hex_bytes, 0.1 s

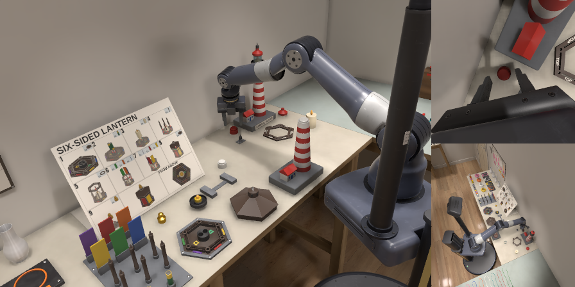R 11 721 1352, 2 97 24, 100 0 -7, 54. Base. Camera 772, -4 52 85, 100 8 0

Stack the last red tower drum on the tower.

7F47FF826800800800831800800800
